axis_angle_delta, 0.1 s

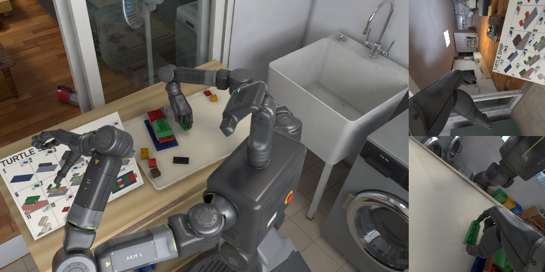R 488 -264 52, 0 0 -100, -94 35 0, 39, tips 15 9 124, 16 82 126, 6 44 67, -9 40 60, -21 40 54. L 425 371 412, 37 69 -63, -92 36 -15, 96, tips 15 12 123, 21 -106 124, 4 -106 125, -13 -107 122, -28 -104 102. Base. Camera -268 670 1201, 40 -57 -72, -80 -60 4

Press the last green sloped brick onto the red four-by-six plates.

right position: 1.2 0.8 3.1; rotation: 0.00 0.00 -1.00 12.7; gripper: 2.4; thumb: 0.1 1.7 -0.2; index: 0.1 -1.8 -0.2; middle: 0.0 0.0 -0.3; ring: 0.0 0.0 -0.2; little: 0.0 0.0 -0.1
left position: 0.0 0.0 0.0; rotation: -0.32 -0.95 -0.06 0.3
base: 0.0 0.0 0.0
